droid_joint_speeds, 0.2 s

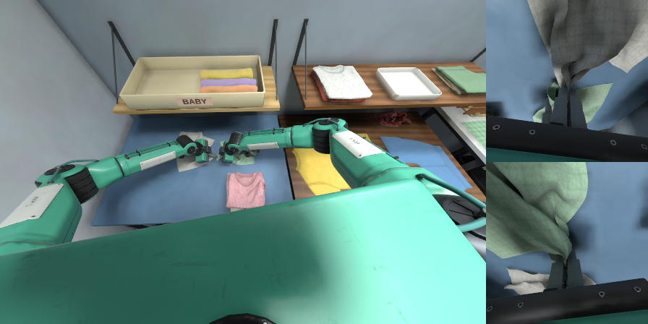R joints 59 18 -101 73 61 -38 -14, 608 12 28, 22 37 -90, -97 19 -16, 3. L joints 56 29 -92 78 67 -37 -46, 625 64 52, 24 -44 -87, 95 -8 30, 2. Torso joints 792. Base. Camera 122 -12 806, 49 -9 -87, -18 -98 0

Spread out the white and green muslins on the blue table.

[0.00, 0.00, 0.00, 0.00, 0.00, 0.00, 0.00, 0.96, 0.01, 0.02, 0.00, 0.01, 0.01, 0.00, -0.01, 0.99, 0.000, 0.000, 0.000, 0.00]
